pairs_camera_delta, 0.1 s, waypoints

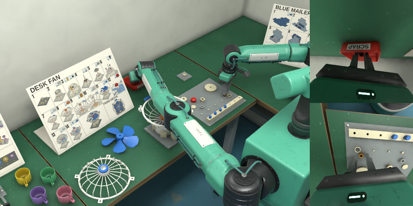R 341 -60 1803, -2 76 65, -55 54 -64, 27. L -94 -116 1876, -26 18 95, -93 22 -30, 18. Base. Camera 1168, 1 -76 -65

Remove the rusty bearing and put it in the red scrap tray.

R: position x=-2 y=+5 z=+4 rotation rx=+0.1 ry=-0.3 rz=-0.5 | L: position x=+0 y=+1 z=+0 rotation rx=+0.0 ry=-0.1 rz=+0.0 grip=+3 | base forward=+0 left=-1 turn_left=+0.0
